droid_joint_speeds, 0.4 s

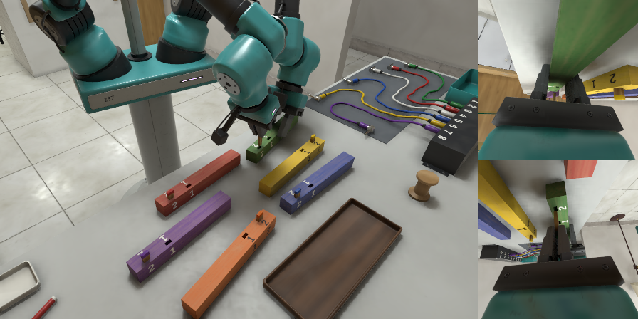R joints -24 58 78 10 53 -96, 650 84 86, -18 40 -90, -90 -43 0, 5. L joints -3 43 108 18 17 -81, 607 161 28, 21 -43 -88, 90 43 1, 30. Camera 1138 -262 489, -66 39 -64, 50 86 1

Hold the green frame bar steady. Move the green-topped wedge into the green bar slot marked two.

[0.01, 0.03, 0.00, 0.00, -0.03, -0.02, 1.00, 0.00, 0.00, 0.00, 0.00, 0.00, 0.00, 1.00]
